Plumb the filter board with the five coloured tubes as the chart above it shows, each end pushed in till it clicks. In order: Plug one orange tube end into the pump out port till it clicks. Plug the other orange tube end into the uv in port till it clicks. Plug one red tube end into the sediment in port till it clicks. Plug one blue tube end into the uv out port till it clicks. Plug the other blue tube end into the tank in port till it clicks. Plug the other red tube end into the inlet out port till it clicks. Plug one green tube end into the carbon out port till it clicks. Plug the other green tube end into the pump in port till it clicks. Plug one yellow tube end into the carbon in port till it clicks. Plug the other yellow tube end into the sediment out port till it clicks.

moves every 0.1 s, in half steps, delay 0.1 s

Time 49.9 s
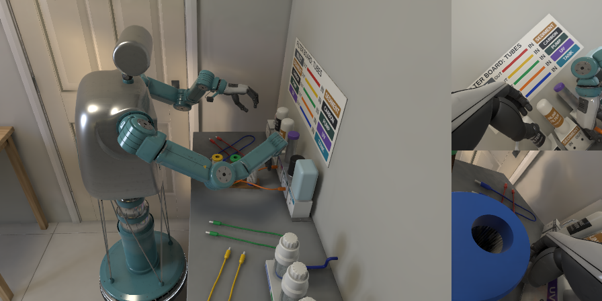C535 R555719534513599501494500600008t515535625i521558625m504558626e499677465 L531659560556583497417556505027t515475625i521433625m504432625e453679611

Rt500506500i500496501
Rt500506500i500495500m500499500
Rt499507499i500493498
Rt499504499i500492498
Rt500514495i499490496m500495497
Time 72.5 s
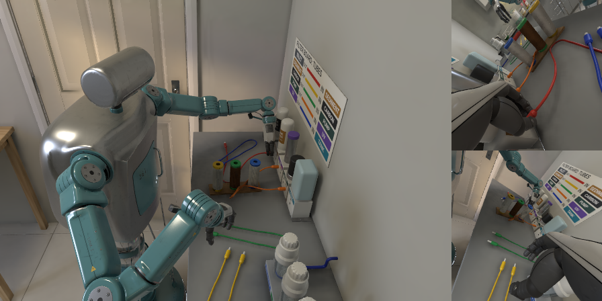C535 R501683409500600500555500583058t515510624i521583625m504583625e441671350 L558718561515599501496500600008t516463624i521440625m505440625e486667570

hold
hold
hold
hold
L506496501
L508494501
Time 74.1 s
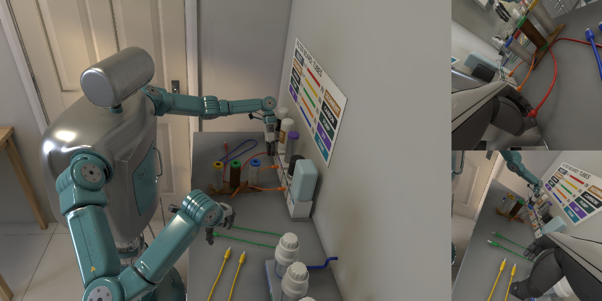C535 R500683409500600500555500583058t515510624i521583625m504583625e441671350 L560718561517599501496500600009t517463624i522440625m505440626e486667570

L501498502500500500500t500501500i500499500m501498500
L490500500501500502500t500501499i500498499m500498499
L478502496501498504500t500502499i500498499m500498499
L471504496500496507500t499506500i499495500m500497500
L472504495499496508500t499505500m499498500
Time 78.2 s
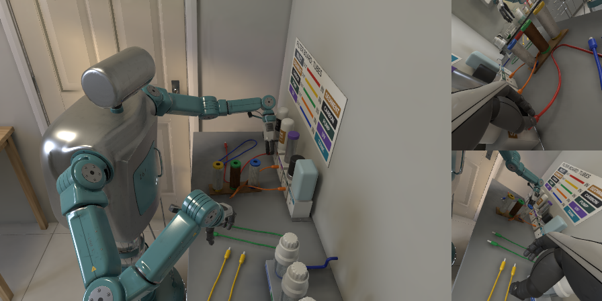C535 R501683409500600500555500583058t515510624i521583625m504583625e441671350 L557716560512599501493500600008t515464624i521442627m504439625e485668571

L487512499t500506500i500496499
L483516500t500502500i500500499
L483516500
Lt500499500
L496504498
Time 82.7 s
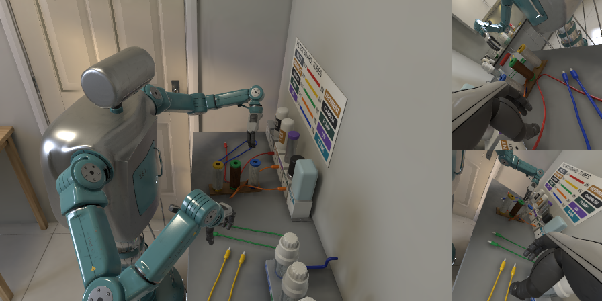C535 R501683409500600500555500583058t515510624i521583625m504583625e441671350 L535703557512599498529499596028t515475624i521432625m504432625e472669584

L464492486501564504500e521462502
L464492486501564504500e516464501
L465492485500562503500e516464501
L465494485501562502500e516466501
L464496486502562503500e514468500
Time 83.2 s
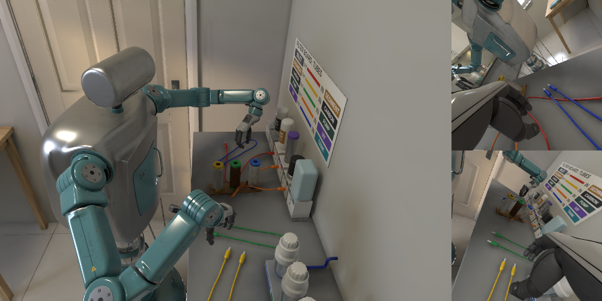C535 R501683409500600500555500583058t515510624i521583625m504583625e441671350 L525702553507600493576499564028t515475624i521432625m504432625e477660585

L464498486502562503500e510470500
L464502486501562502500e512470499
L464508484503562500500e513470498
L462512485503562500500e510474498
L462516485503562500500e510474498
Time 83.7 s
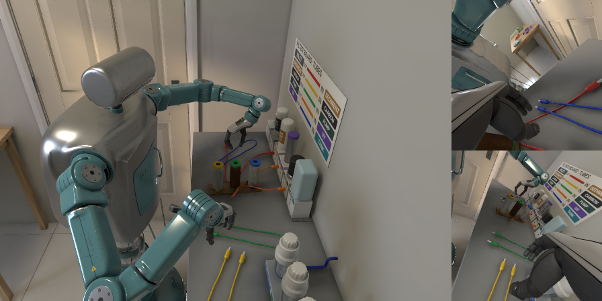C535 R501683409500600500555500583058t515510624i521583625m504583625e441671350 L517702549502600494598499519028t515475624i521432625m504432625e479653585

L462516485503562500500e510468498
L464516486503562500500e513472494
L465516485503562500500e513472491
L464516484503560500500e513468491
L465514485503556500500e511472492
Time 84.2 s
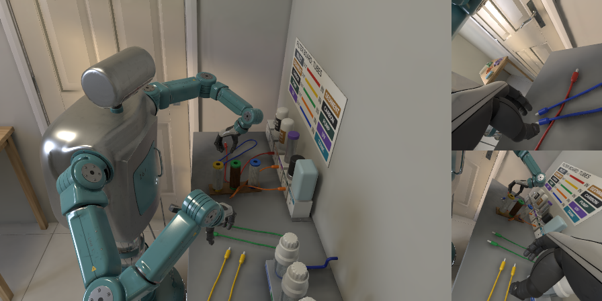C535 R501683409500600500555500583058t515510624i521583625m504583625e441671350 L506707545499600496591499458028t515475624i521432625m504432625e482644583

L468512489502552499500e508478494
L476510490500540500500e507482495
L484506494500528500500
L492504496500516500500
hold
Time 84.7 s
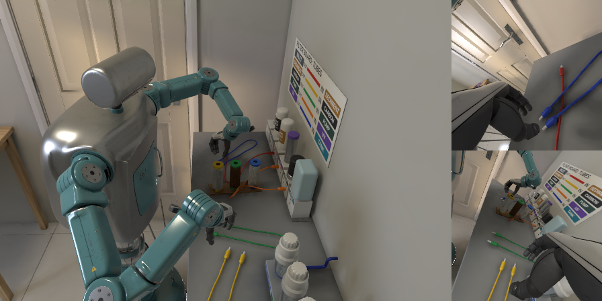C535 R501683409500600500555500583058t515510624i521583625m504583625e441671350 L500709543499600498573499432028t515475624i521432625m504432625e484641582

hold
L500500500
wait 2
L507524507500498500500t500495500i500505500m500504500
L514550512502494499500
L515564511i500505500m500504500
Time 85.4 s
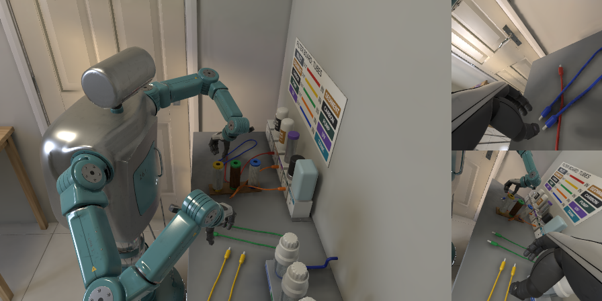C535 R501683409500600500555500583058t515510624i521583625m504583625e441671350 L501713544499600498573499432023t515472624i521434625m504434625e484643581

L511562509500496500500t500497499i500502499m500501500
L506550505t501485495i500510497m500505498
L502536503t500498500i500502500m500501500
L500520500t501488496i500508497m500504498
Lt501489496i499508497m500503499
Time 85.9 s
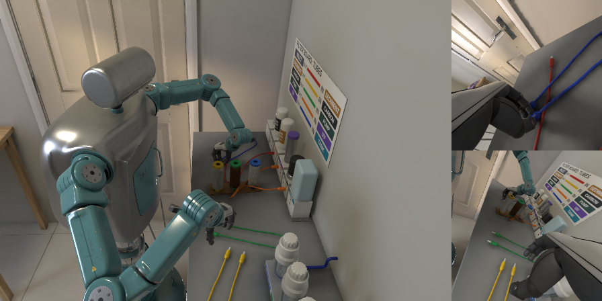C535 R501683409500600500555500583058t515510624i521583625m504583625e441671350 L503725546498600498575500434006t516462622i521442624m504439624e485648579

Lt501492498i500506498m500500501
Lt500499500i500503500m500498502
Lt500502501i500501500m500497502
hold
hold
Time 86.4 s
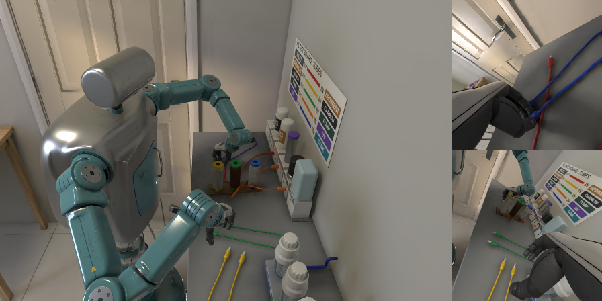C535 R501683409500600500555500583058t515510624i521583625m504583625e441671350 L503725545499600498575500434007t516463622i521442624m504440624e485648579

hold
L498504501i500501500m500499500
Li500499500
Lt500501500m500498500
Lt500502500i500498500m500497500
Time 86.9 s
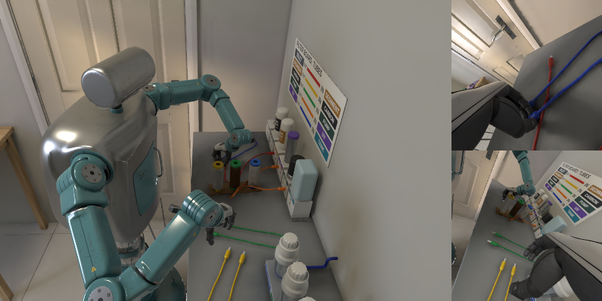C535 R501683409500600500555500583058t515510624i521583625m504583625e441671350 L503725545499600498575500434008t515464623i521441624m504440624e485648579

Lt500504501i500496501m500499502
Lm500501502
Lt500503501i500497501
Lt500495499i500502499m500498500
Lm500498500
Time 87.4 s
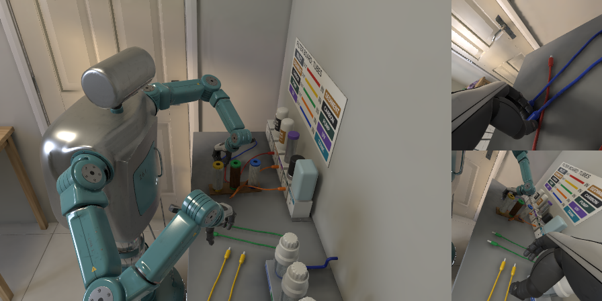C535 R501683409500600500555500583058t515510624i521583625m504583625e441671350 L503725545498600498575500434014t515468624i521438625m504442624e485648579

Lt500494499i500503500
Lt500497499i500502500m500500501
hold
Lt500497499m500501500
hold
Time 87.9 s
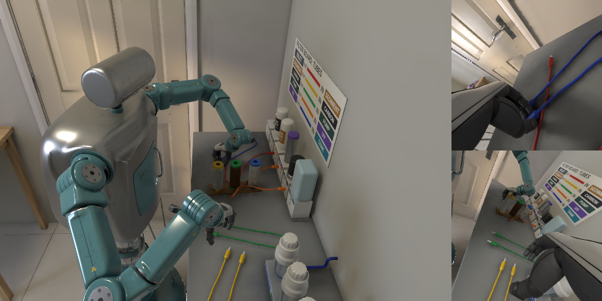C535 R501683409500600500555500583058t515510624i521583625m504583625e441671350 L503725545498600498575500433010t515465623i521440625m504441624e485648579

hold
L500502500
hold
hold
hold
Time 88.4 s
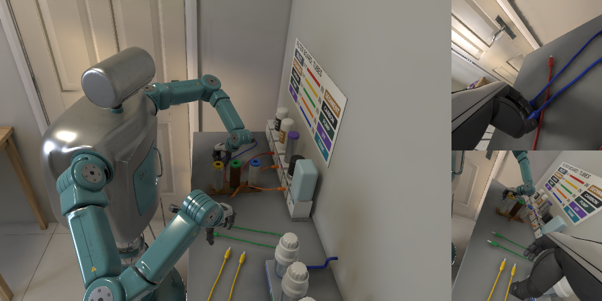C535 R501683409500600500555500583058t515510624i521583625m504583625e441671350 L503725545498600498575500434010t515465623i521440625m504442624e485648579

hold
L500502493
L500502486
L499504488
hold
Li500502499
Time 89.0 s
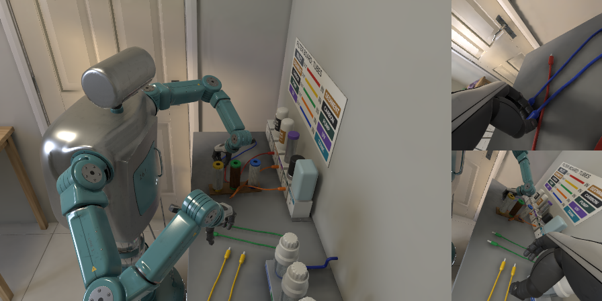C535 R501683409500600500555500583058t515510624i521583625m504583625e441671350 L503725544498600498575500433010t515465623i521440625m504441624e486648578

hold
hold
L500500500
hold
hold
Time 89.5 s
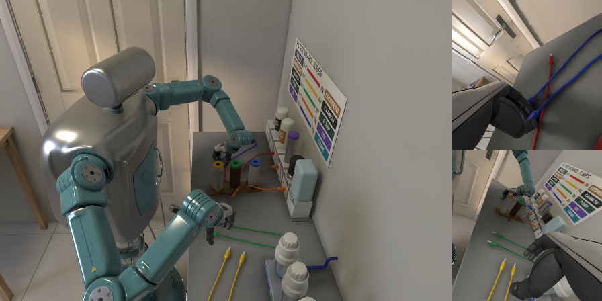C535 R501683409500600500555500583058t515510624i521583625m504583625e441671350 L503725544499600498575500433010t515465623i521440624m504441624e486648578

hold
L500500500
hold
hold
hold
Lt500498500
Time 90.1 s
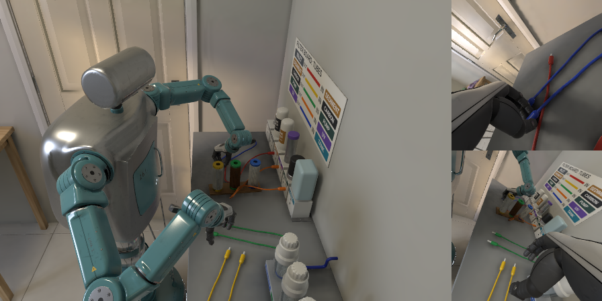C535 R501683409500600500555500583058t515510624i521583625m504583625e441671350 L503725544499600498575500434010t515465623i521440624m504441624e486648578

Lt500499500i500501500
Lt500501500i500499500m500499500
Lt500501500i500498500m500498500
Lt500502500i500498500m500497500
Li500498500m500498500
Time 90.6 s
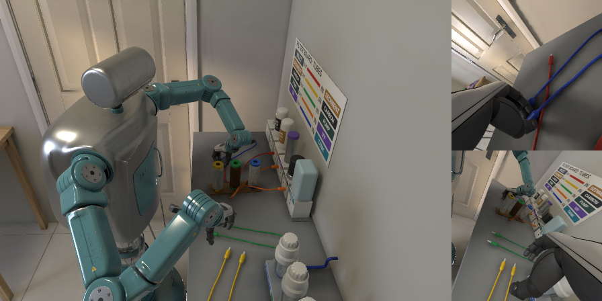C535 R501683409500600500555500583058t515510624i521583625m504583625e441671350 L503725544499600498575500434013t515466624i521438624m504440624e486648578

Lt500502500i500499500m500498500
Lt500503501i500499501m500497501
Li500499501
Lt500503501
L499502498t500503500
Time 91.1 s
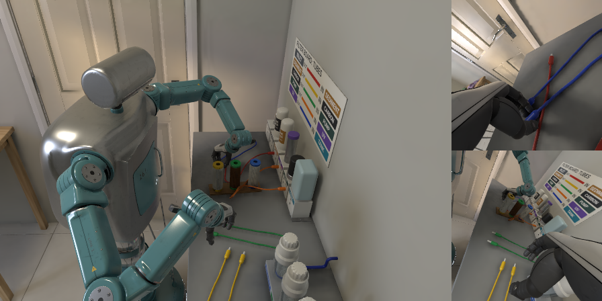C535 R501683409500600500555500583058t515510624i521583625m504583625e441671350 L503725544499600498575500434018t515469624i521436625m504436625e486648578

Lt500503500
L502504499t499503500
L502504499
Lt499498501i500505500m500504500
hold
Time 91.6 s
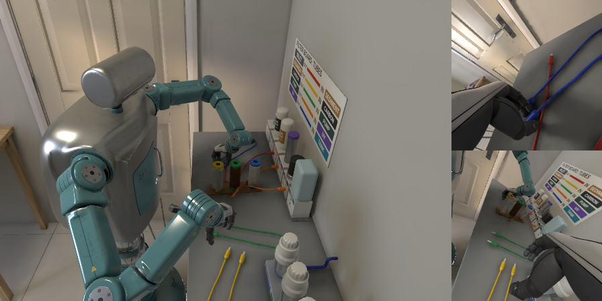C535 R501683409500600500555500583058t515510624i521583625m504583625e441671350 L503725544499600498575500434018t516469624i521436625m504436625e486648578

Lt499498501i500505500m500505500
L498504501t499496500i500505500m500505500
Lt499500500i500500499m500505500
Lt499498499i500502499m499500500
Lt501482494i499512496m500505498
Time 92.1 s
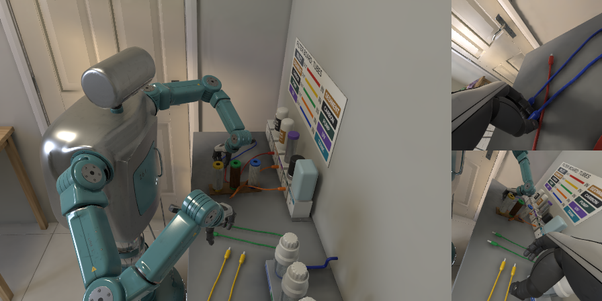C535 R501683409500600500555500583058t515510624i521583625m504583625e441671350 L503725544499600498575499434011t516468625i521441625m504442626e486648578

Lt503468486i499521492m500510495
Lt505459479i498527487m501513493
hold
Lt505461479i496525487
hold
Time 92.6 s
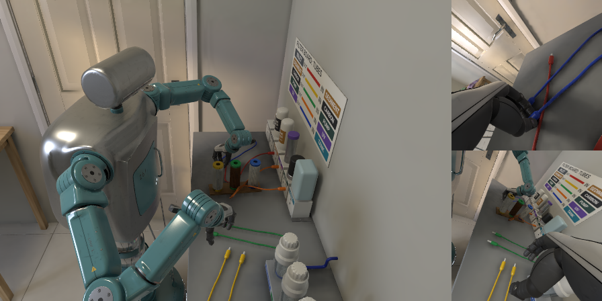C535 R501683409500600500555500583058t515510624i521583625m504583625e441671350 L503725543499600498575499434006t516465624i522443625m504444624e486648578

Lt504465482i498523489m500510495
hold
hold
L500502500500498500500t504468484i500522489
L503484500500496500500t504472488i501519492m501508497
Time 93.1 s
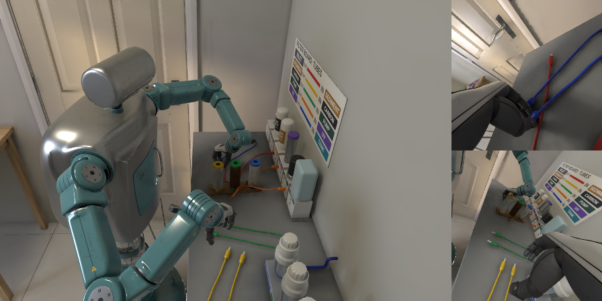C535 R501683409500600500555500583058t515510624i521583625m504583625e441671350 L503725544499600498575499434006t515464624i520443625m503444624e486648578

L510466500500492500500t503477491i500516493m501506497
L533474501500478500500t502489496i498508497m501502499
L556486503500464500500t503490496i497509496m501502499
L561502504501460502500t501507504i500498502m500498503
L538506502500474500500t501504503i500501501m500500502
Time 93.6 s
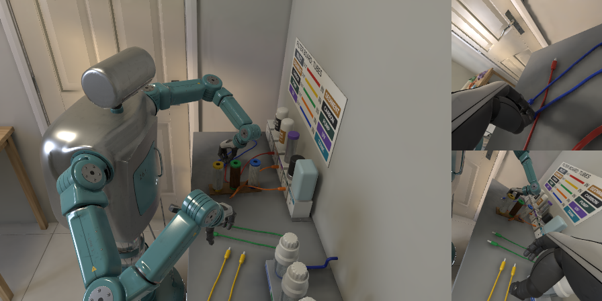C535 R501683409500600500555500583058t515510624i521583625m504583625e441671350 L511720544499600498586500449000t514454621i521447624m505448623e487647577

Lt501502503i500503501m500502502
Lt502492497i499507497m500503499
L500500500500500500500t503478490i499515493m500507496
L490488500500506500500t503484493i499510495m500503497
L474472498500514500500t502501499i500497499m500493500
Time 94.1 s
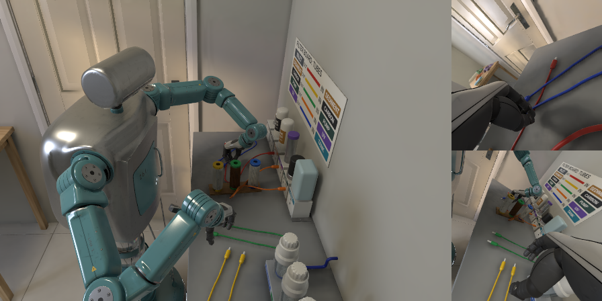C535 R501683409500600500555500583058t515510624i521583625m504583625e441671350 L514721544499600498590500456000t514455623i522449625m504449624e489647575

L456458497500524500500t501517501i501486500m500485501
L446454496501530502500t500520502i501484501m500485502
L451462496501528502500t500516501i500487501m500490501
L462474498500522500500e489482512
L474486498500514500500t500502500i499499500e496480505
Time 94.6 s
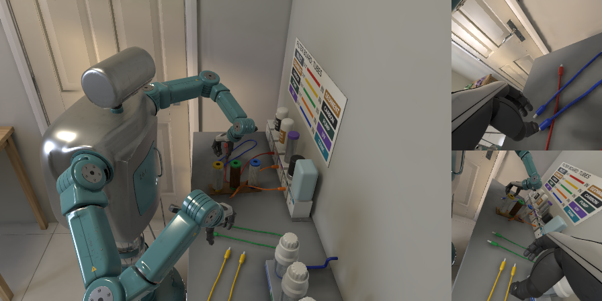C535 R501683409500600500555500583058t515510624i521583625m504583625e441671350 L502710543499600498577499436027t515474624i522432625m504433625e484642581

L487494499e502484499
Le502492499
L500500500
hold
hold
hold
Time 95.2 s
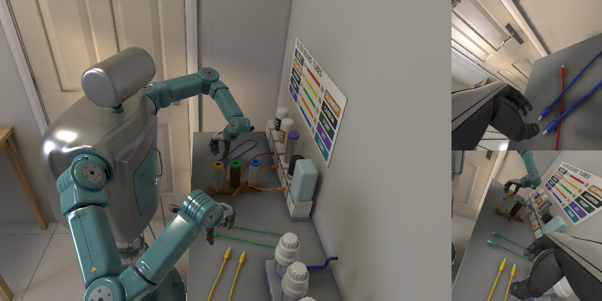C535 R501683409500600500555500583058t515510624i521583625m504583625e441671350 L501709543499600498575500434028t515475624i521432626m504432625e484640581

L504524495t500496500i500504500m500504500
L506548491500496500500t501495499i499504499m500502499
L506562491t502482495i499512497m500506498
L504560492500498500500t500499500i500501500m500500501
L502550496t501489497i500507498m500504499
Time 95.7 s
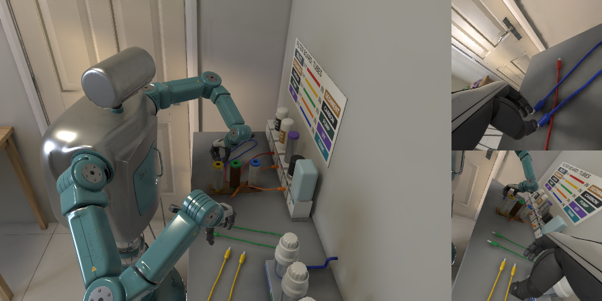C535 R501683409500600500555500583058t515510624i521583625m504583625e441671350 L502721541498600499576500435010t516463622i521440624m504437624e487645578

L500536497t499507502i500496501m500500501
L500518500t500496499i500504499m500503499
Lt499508503i500496502m500499501
Lt499506502i500497501
Li500496501m500501501
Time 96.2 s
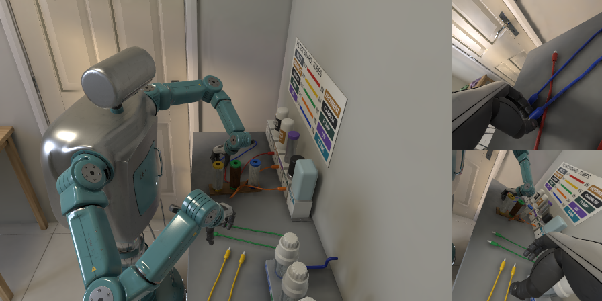C535 R501683409500600500555500583058t515510624i521583625m504583625e441671350 L502725541499600498576500435014t515467624i521439625m504438625e487648577

Lt501493498i500504499m500502499
Lt503476492i499515495m500507497
Lt500496500i500504500m500503500
Lt501494498i500505498m500502500
Lt501496499
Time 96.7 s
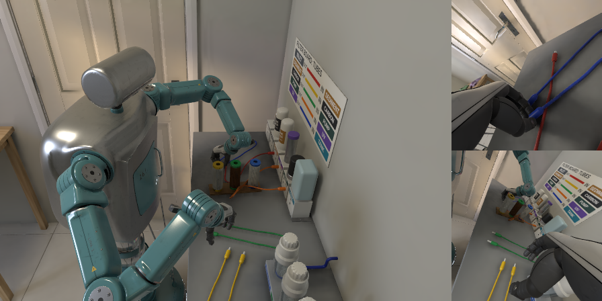C535 R501683409500600500555500583058t515510624i521583625m504583625e441671350 L502725541499600498576500435008t515464623i521440625m504442624e487648577

L499502498t501493498i500507498m500502499
Lt500497499i500504499m500500501
L498502497
L493502490
L486502483m500501499
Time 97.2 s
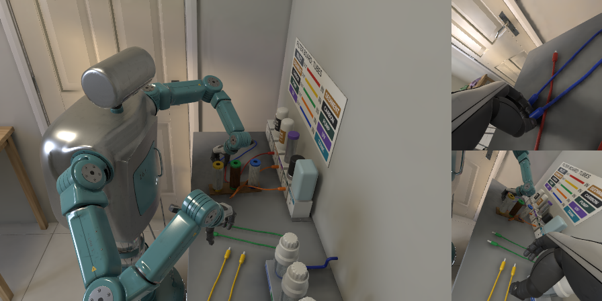C535 R501683409500600500555500583058t515510624i521583625m504583625e441671350 L502725541499600498576500436008t515464623i521440625m504442625e487648577

L483502480
L483502480t501497500i500503500
L488502486t500499500i500501500m500500501
Lt500501500i500499500m500499501
L499502498m500498501
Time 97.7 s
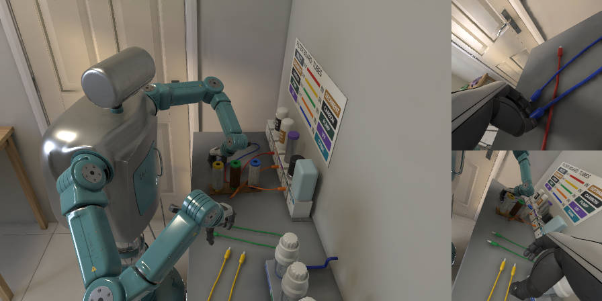C535 R501683409500600500555500583058t515510624i521583625m504583625e441671350 L498725537499600498576500435008t515464624i521440625m504443625e488648576

Lt500502500i500498500m500497500
Lt500502500i500497500m500496500
Lt500503500i500497500
Lm500496500
Lt500503500
hold
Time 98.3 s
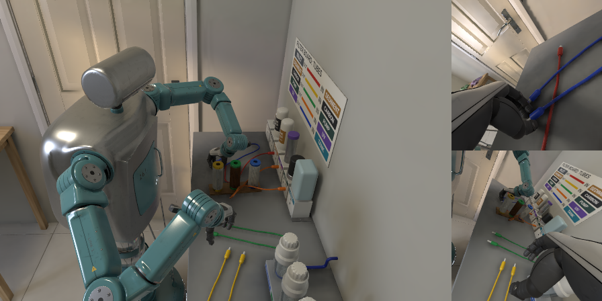C535 R501683409500600500555500583058t515510624i521583625m504583625e441671350 L498725537499600498576500435017t515468624i521436625m504437625e488649575

L501500502t500502500m500499500
L505502507
L508502511t500501501i500499500e500492503
L510502515
L512502514
hold
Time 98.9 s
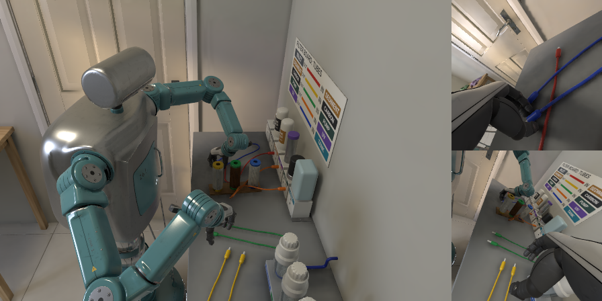C535 R501683409500600500555500583058t515510624i521583625m504583625e441671350 L500726539499600498576500435021t515471624i521435625m504435625e488648576

hold
L500500500
Lt501494500i500504500m500505500
hold
Lt500494500i500504500m500505500
Lt500499500i500504500m500500499
